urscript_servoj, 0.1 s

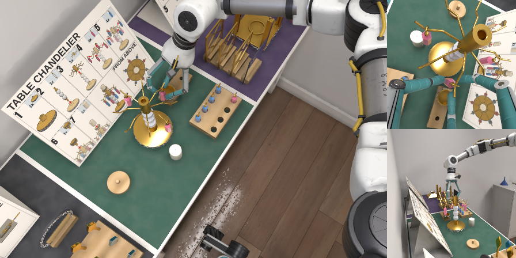R joints 72 72 -92 81 -73 58 -166, 544 -377 161, 17 33 -93, 97 -24 9, 28, tips 0 -21 200, 18 10 199, -18 10 200. Torso joints 496. Base. Camera 227 -51 1078, 19 -28 -94, -84 -54 -1
servoj([1.2543, 1.2546, -1.6115, 1.4217, -1.2660, 1.0092, -2.8957])
rq_move(214)
set_thumb([0.000, -0.021, 0.200])
set_index([0.018, 0.010, 0.199])
set_middle([-0.018, 0.010, 0.200])
set_torso([0.496])
set_base([0.000, 0.000, 0.0000])

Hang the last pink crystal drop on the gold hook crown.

servoj([1.2882, 1.2743, -1.5912, 1.4344, -1.2689, 1.0634, -2.8858])
set_base([0.000, 0.000, -0.0001])
